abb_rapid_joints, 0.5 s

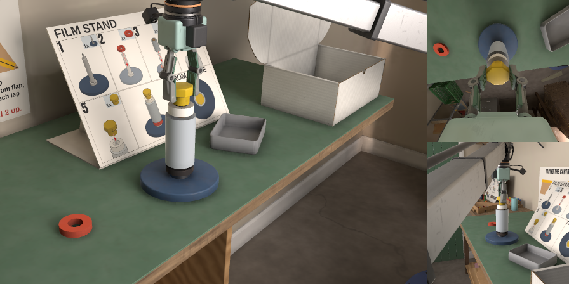R joints 32 105 265 275 0 -105 -114, 871 -506 193, 0 0 -100, -99 14 0, 43. Torso joints 567. Camera 1571 82 522, -73 -53 -43, -60 80 4
MoveAbsJ [31.7,105.3,264.7,274.7,0.1,-105.3,-113.8], vmax, fine, tool0;
g_MoveTo 43.4;
Set_torso [566.9];

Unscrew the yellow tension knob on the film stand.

MoveAbsJ [31.8,105.3,265.1,274.6,0.1,-105.3,-162.9], vmax, fine, tool0;
g_MoveTo 34.2;
